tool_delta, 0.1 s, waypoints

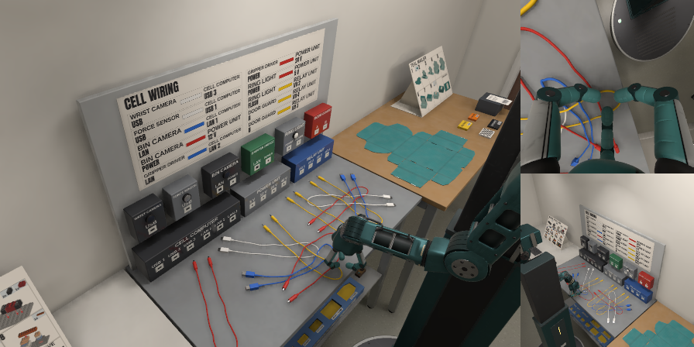R 273 946 756, 0 100 0, -7 0 -100, 23, tips 0 -19 137, 17 10 137, -17 10 136. Base. Camera 976, 1 61 79, 100 -1 0

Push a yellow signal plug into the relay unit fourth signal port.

R500500528500500500501t500499499i500500500m500500500 B500500500
